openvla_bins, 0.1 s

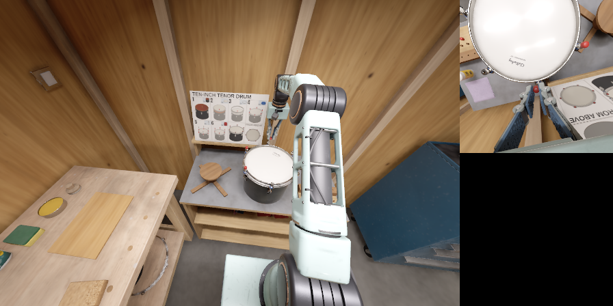R 227 -95 840, 0 71 70, -99 -8 8, 13. Base. Camera 808, 0 -70 -71

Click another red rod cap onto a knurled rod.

127 128 128 128 128 128 14 128 128 128
